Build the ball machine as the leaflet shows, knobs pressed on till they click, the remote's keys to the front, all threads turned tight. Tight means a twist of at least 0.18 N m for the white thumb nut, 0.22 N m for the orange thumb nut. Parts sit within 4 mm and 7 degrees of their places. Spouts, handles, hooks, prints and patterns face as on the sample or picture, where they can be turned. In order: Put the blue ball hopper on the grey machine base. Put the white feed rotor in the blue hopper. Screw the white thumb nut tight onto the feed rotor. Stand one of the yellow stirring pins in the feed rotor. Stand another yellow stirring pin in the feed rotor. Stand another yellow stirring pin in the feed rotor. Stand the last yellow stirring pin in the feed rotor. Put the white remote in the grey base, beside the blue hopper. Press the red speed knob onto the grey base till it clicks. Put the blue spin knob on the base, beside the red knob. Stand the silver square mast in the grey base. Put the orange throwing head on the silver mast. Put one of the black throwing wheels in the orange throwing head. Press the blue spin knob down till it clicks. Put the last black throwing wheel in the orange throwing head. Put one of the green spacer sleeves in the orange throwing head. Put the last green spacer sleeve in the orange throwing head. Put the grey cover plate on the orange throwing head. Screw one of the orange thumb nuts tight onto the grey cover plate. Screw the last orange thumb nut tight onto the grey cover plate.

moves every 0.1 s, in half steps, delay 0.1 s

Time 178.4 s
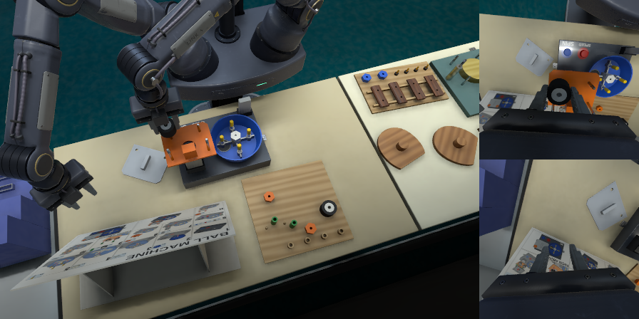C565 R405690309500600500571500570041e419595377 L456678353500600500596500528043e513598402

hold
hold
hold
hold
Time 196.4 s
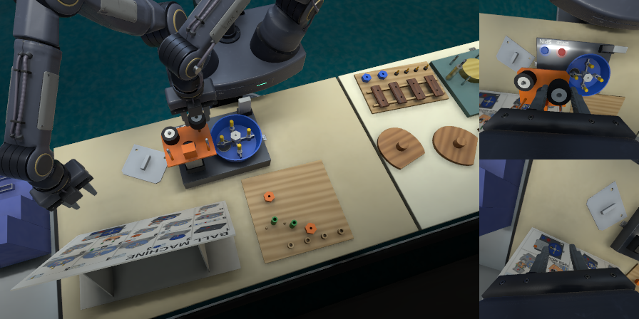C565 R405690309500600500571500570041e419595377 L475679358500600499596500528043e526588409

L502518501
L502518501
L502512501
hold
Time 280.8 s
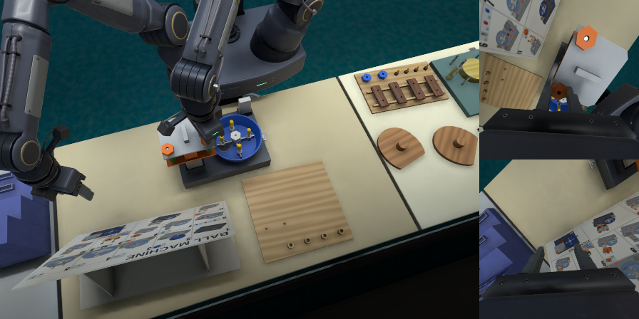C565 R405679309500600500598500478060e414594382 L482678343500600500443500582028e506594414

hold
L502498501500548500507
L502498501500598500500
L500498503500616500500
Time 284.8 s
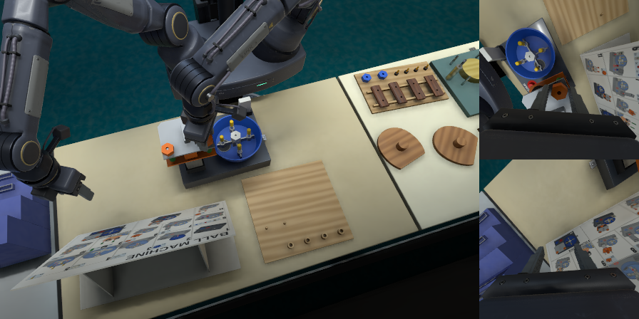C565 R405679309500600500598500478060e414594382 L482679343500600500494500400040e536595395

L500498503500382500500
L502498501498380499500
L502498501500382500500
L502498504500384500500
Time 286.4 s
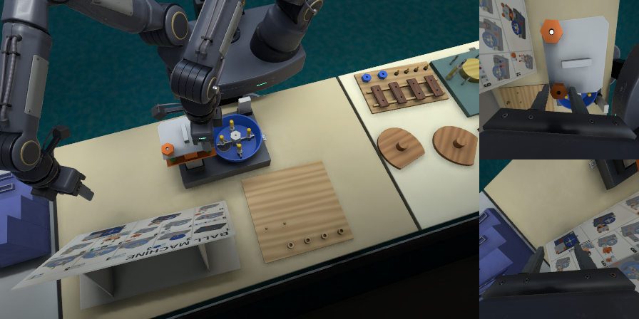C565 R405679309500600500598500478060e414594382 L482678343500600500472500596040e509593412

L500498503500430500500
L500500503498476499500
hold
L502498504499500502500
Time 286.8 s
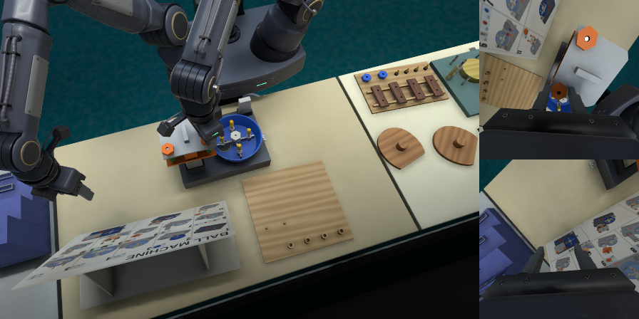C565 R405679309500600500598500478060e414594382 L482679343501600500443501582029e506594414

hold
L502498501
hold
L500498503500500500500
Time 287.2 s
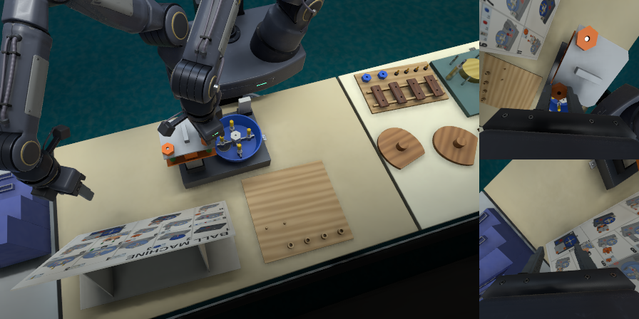C565 R405679309500600500598500478060e414594382 L482679343500600500443500582028e507594414

hold
hold
L502498501500548500507
L502498501500598500500
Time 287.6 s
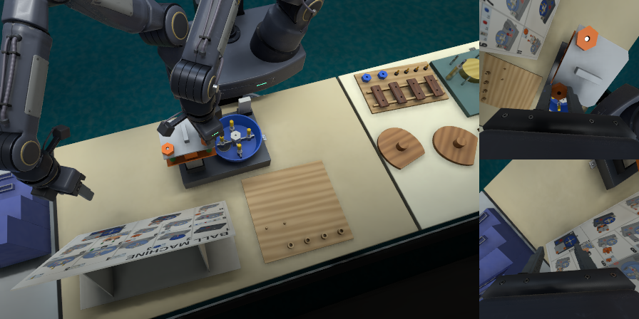C565 R405679309500600500598500478060e414594382 L482679343501600500454501589028e507594413

L503498502502618501500
L502498504502616501500
L502498504502614501500
L500498503500618500500
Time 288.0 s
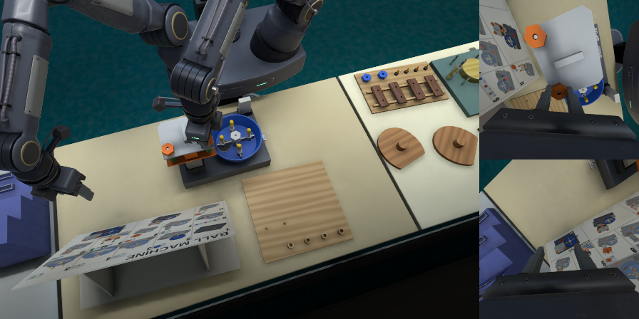C565 R405679309500600500598500478060e414594382 L482679343500600500539500592029e515592409

L500498503502618501500
L502498504502618501500
L502498504502616501500
L502498504500618500500e524504481
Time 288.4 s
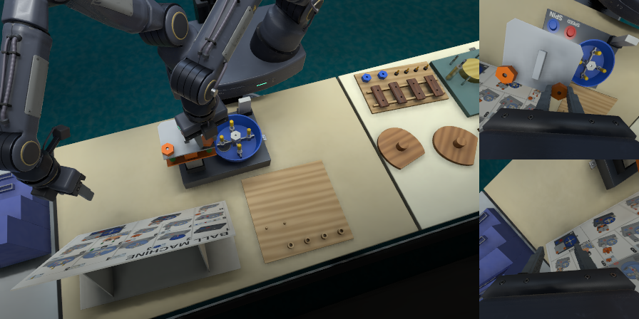C565 R405679309500600500598500478060e414594382 L482679343500600500596500529029e523591405

L500498503500616500500
L500498503501616498500
L502500501501616498500
L503500502502618501500
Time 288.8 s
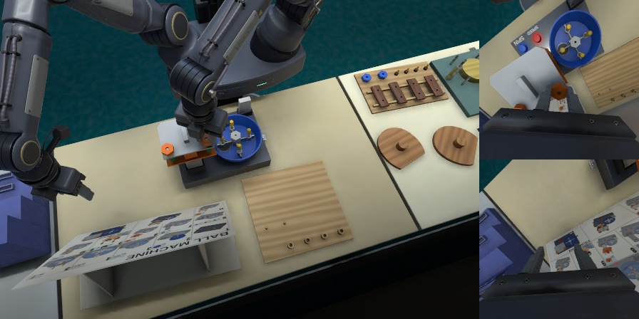C565 R405679309500600500598500478060e414594382 L482679343500600500584500446029e528592401

L502500504500618500500
L502500504500620500500
L502500504501620498500
L503500502500618500500
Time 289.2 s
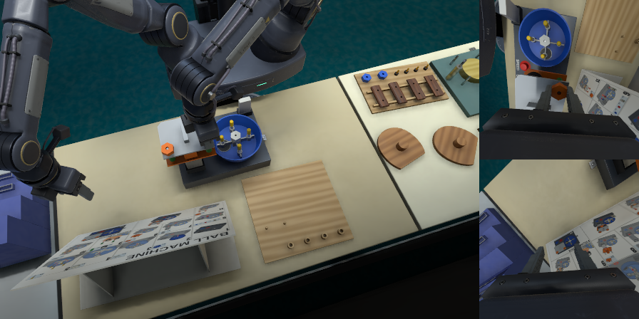C565 R405679309500600500598500478060e414594382 L482679343500600500513500401029e535595396

L500500503500618500500
L500498503498616499500
L500498503498618499500
L502500504500618500500
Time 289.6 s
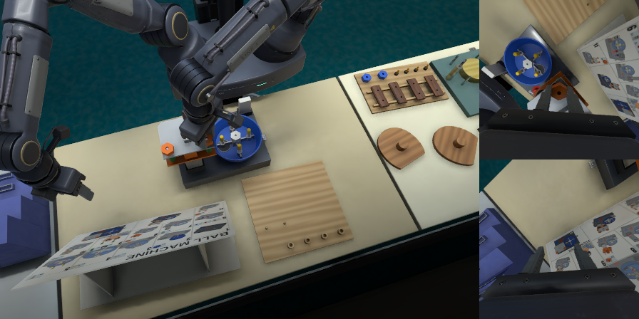C565 R405679309500600500598500478060e414594382 L482679343500600500432500426029e540597392

L503500502500618500500
L502500501500610500511
L502498501500568500500
L500498503500526500500
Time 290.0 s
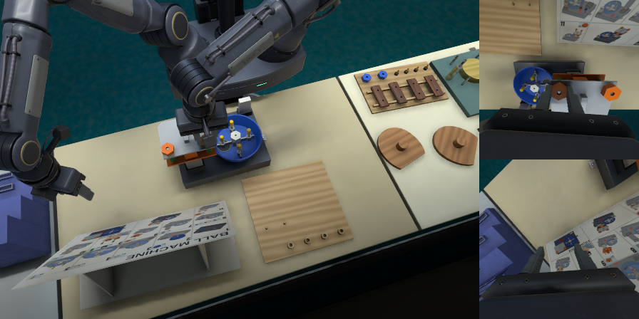C565 R405679309500600500598500478060e414594382 L482679343500600501400500490029e543601388

hold
hold
hold
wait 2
L503500502500452500500
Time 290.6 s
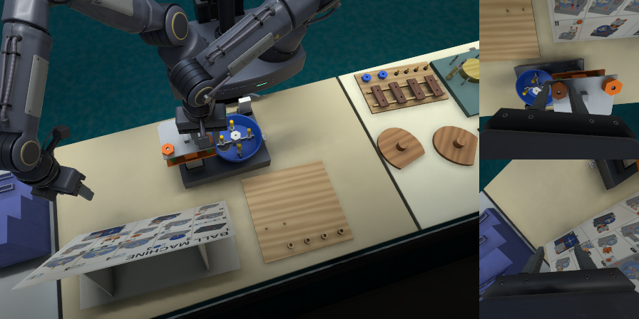C565 R405679309500600500598500478060e414594382 L482679343500600500400500492040e543601388

L503500502500402500500
L500498503500384500500
L500496503498384499500
L500496503498380499500
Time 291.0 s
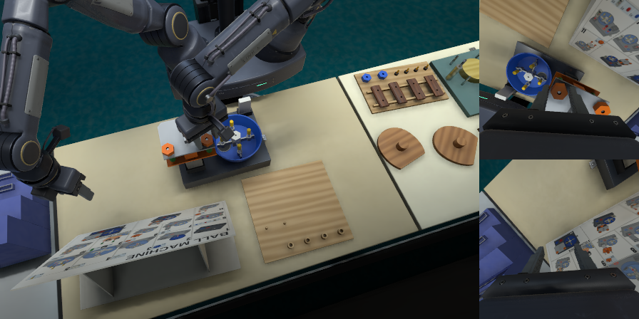C565 R405679309500600500598500478060e414594382 L482679343500600500435501424040e539598392

L502498504500384500500
L503500502500384500500
L502498501500384500500
L500498503500382500500
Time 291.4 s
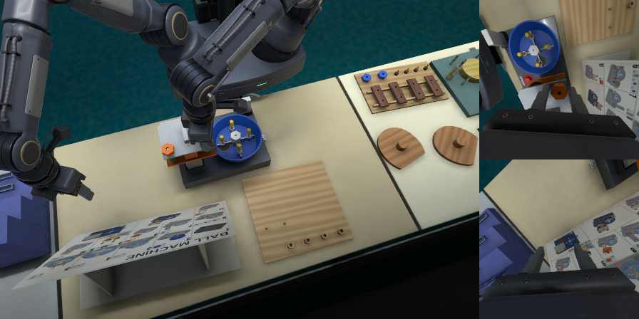C565 R405679309500600500598500478060e414594382 L482679343500600501516501401040e534595396

L500498503498382499500
L500498503498380499500
L500498503500380500500
L503498502500384500500
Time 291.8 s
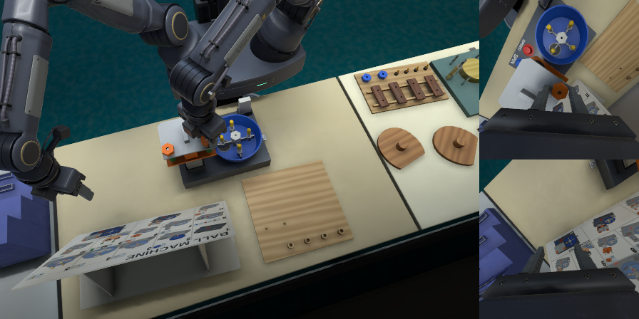C565 R405679309500600500598500478060e414594382 L482679343500600500586500449040e528593400

L503498502500384500500e466494522
L500498503500384500500
L500498503500382500500
L502498501498382499500
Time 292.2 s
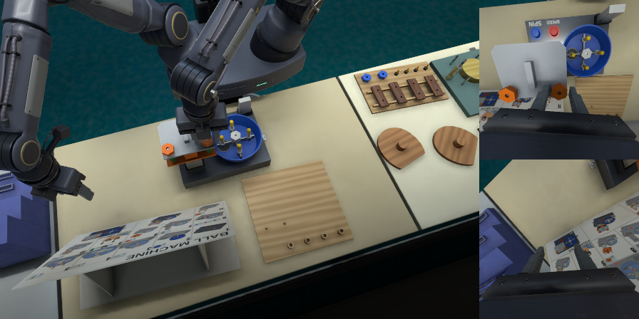C565 R405679309500600500598500478060e414594382 L482679343500600501594500533040e521592405

L502500501498382499500
L500500503499382502500
L502498504499382502500
L502498504500382500500
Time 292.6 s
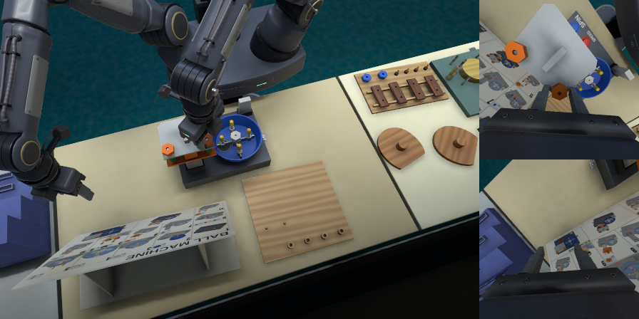C565 R405679309500600500598500478060e414594382 L482679343500600500524500597040e515592409

L500498503500382500500
L502498501500384500500
L503498502500388500460
L502498504498432499500
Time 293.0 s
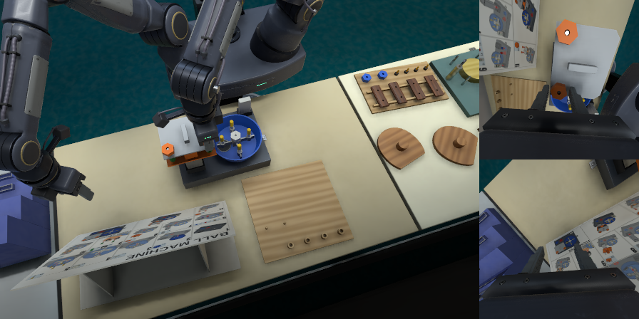C565 R405679309500600500598500478060e414594382 L482678343500600500452500588040e508594413

L500500503498476499500
L502498501500496500500
hold
hold
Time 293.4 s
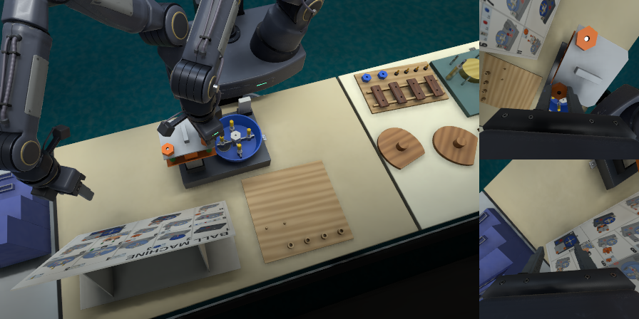C565 R405679309500600500598500478060e414594382 L482678343500600500443500582028e507594413

hold
hold
L500498503500548500507
L500498503500596500500
L502500504502616501500
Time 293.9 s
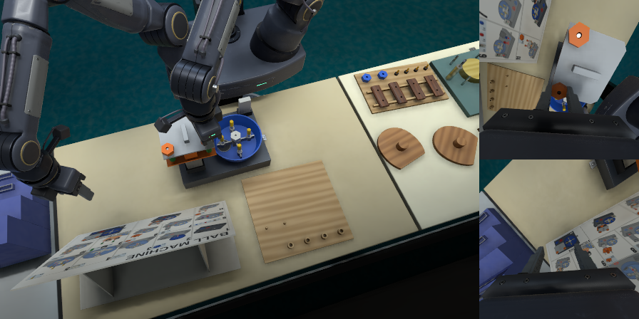C565 R405679309500600500598500478060e414594382 L482678343500600500475501597028e510593412

L502500504502616501500
L502500504500614500500
L502500504501618498500e526498482
L502500504503618500500
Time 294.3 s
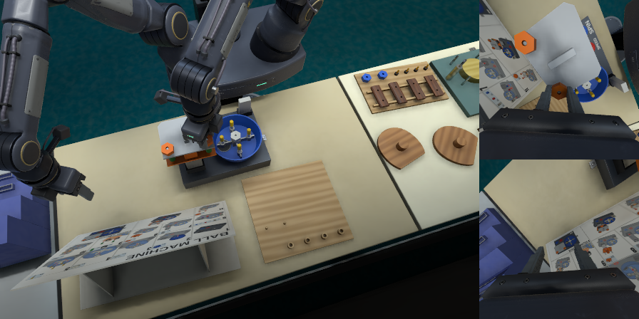C565 R405679309500600500598500478060e414594382 L482679343500600499555501583029e517591408

L502500504501622498500
L502500504500622500500
L501500506500624500507
L501500506500626500507
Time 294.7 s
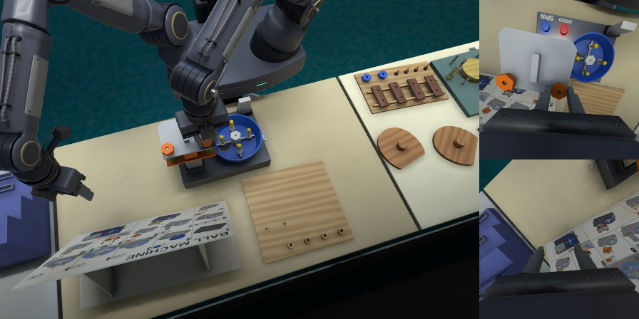C565 R405679309500600500598500478060e414594382 L482679343500600499599500515032e523591404

L502500504501628498507
L502500504501626498507
L500500503502626501500
L500500503502622501500
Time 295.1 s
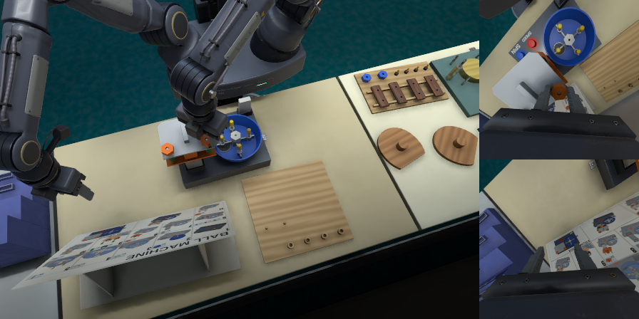C565 R405679309500600500598500478060e414594382 L482679343500600500564500423030e530593399

L499500502500620500507
L500500503500616500507
L500500503502620501507
L499500504502624501500
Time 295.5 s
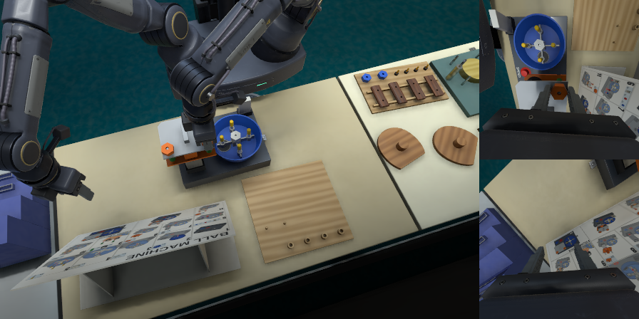C565 R405679309500600500598500478060e414594382 L482679343501600500497500400032e535595395

L499500504500624503500
L502500504502618501497
L502500504500618500500
L501500506500620500497
